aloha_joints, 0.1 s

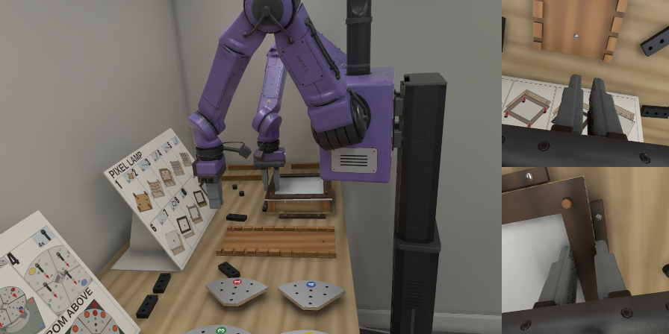R joints 139 -2 47 124 119 42 -26, 316 -6 69, 0 0 -100, 99 17 -1, 24. L joints 165 20 4 132 -23 -44 48, 382 260 130, 0 0 -100, -17 99 0, 12. Torso joints 777. Base. Camera -39 1061 531, 35 -88 -33, -94 -34 -8
[2.872, 0.357, 0.062, 2.301, -0.406, -0.774, 0.834, 0.13, 2.432, -0.037, 0.815, 2.159, 2.072, 0.733, -0.462, 0.26, 0.777, 0.000, 0.000, 0.000]

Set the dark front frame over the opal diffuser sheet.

[2.872, 0.358, 0.062, 2.301, -0.406, -0.774, 0.834, 0.13, 2.431, -0.038, 0.815, 2.159, 2.072, 0.733, -0.463, 0.36, 0.777, 0.000, 0.000, 0.000]
